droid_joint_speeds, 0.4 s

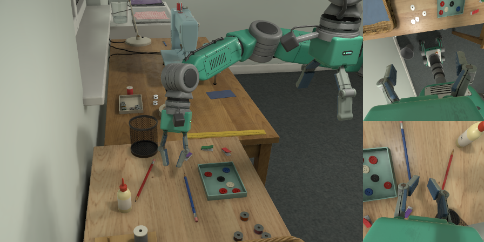R joints 101 18 71 54 -58 -63 -37, 707 -128 915, 17 39 -91, 92 -39 0, 22. L joints 153 5 45 81 -23 -82 43, 468 76 1164, 0 0 -100, 0 -100 0, 116. Torso joints 233. Base. Camera 867 588 1458, -21 -84 -50, -97 24 2

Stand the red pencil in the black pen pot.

[-0.02, -0.04, 0.01, -0.08, 0.01, -0.02, -0.03, 0.81, -0.03, 0.01, -0.01, -0.02, -0.01, 0.00, -0.02, 0.00, 0.000, 0.028, 0.015, 0.001]
